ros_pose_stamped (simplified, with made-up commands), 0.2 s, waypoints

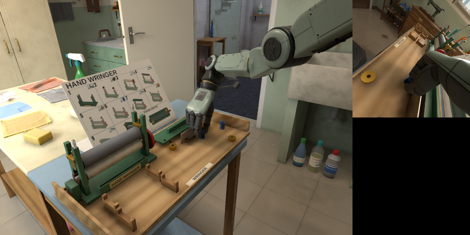R 303 -543 817, 0 0 -100, 78 63 0, 14, tips 20 33 149, 20 80 150, 8 53 89, -13 48 80. Base. Camera 540 224 1282, -16 -88 -45, -98 20 -4
pose: {position: {x: 0.3028, y: -0.5434, z: 0.8172}, orientation: {x: 0.432, y: 0.902, z: -0.001, w: 0.003}}
gripper: {position: 0.0139}
thumb: {thumb_x: 0.0198, thumb_y: 0.0333, thumb_z: 0.1490}
index: {index_x: 0.0204, index_y: 0.0797, index_z: 0.1502}
middle: {middle_x: 0.0083, middle_y: 0.0529, middle_z: 0.0894}
ring: {ring_x: -0.0133, ring_y: 0.0481, ring_z: 0.0802}
base: {forward: 0.0000, left: 0.0000, turn_left: 0.000}

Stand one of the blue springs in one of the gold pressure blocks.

pose: {position: {x: 0.3029, y: -0.5434, z: 0.8173}, orientation: {x: 0.432, y: 0.902, z: -0.001, w: 0.003}}
gripper: {position: 0.0046}
thumb: {thumb_x: 0.0198, thumb_y: 0.0383, thumb_z: 0.1490}
index: {index_x: 0.0214, index_y: 0.0737, index_z: 0.1502}
ring: {ring_x: -0.0133, ring_y: 0.0481, ring_z: 0.0804}
